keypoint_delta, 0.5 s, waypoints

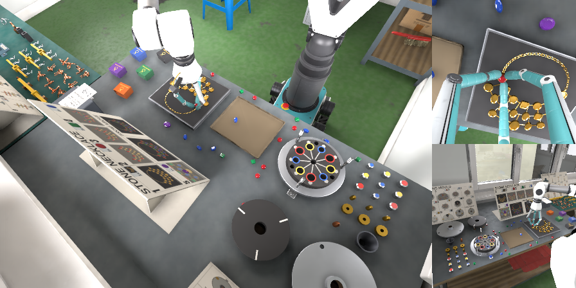R -117 633 489, 0 100 0, -63 0 77, 11, tips 0 -12 200, 7 4 199, -13 7 200. Base. Camera 668, -6 88 46, 100 7 0

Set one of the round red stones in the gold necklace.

R500500500503501496497501504t500497500i503501500m497501500 B500500500
